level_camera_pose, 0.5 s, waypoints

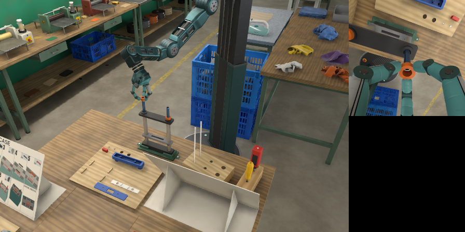R -180 810 1297, 0 100 0, -78 0 63, 23, tips 0 -19 152, 18 10 152, -18 10 152. Base. Camera 1166, -1 59 81, 100 2 0
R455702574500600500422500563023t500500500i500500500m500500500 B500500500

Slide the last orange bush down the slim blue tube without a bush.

R455704574500600500422500563009t500504499i495495498m505495498
